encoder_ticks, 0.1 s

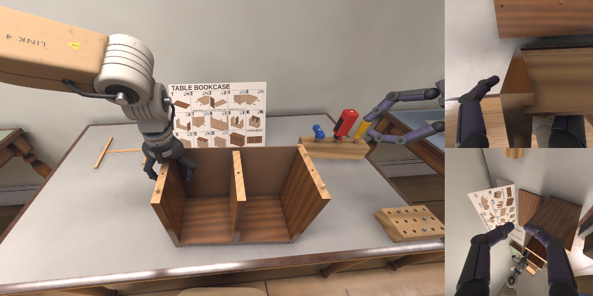R joints 142 77 -107 121 -68 20 -43, 409 -330 358, 52 43 -74, -82 0 -57, 16, tips 0 -16 146, 0 16 147. L joints 122 10 -120 99 -60 25 -91, 395 133 190, 2 -1 -100, 3 -100 1, 69, tips 0 43 146, 0 -43 146. Torso joints 493. Base. Head 0 44. Camera 103 -2 586, 72 0 -70, 0 -100 0
3663,2919,830,3420,1271,2275,1561,16,0,-16,146,0,16,147,3436,2164,678,3177,1362,2333,1017,69,0,43,146,0,-43,146,493,0,0,2048,2047,2548

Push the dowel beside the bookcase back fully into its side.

3657,2918,828,3421,1278,2270,1560,29,0,-26,146,0,26,147,3442,2162,680,3175,1357,2343,1017,76,0,48,146,0,-48,146,493,0,0,2048,2047,2548
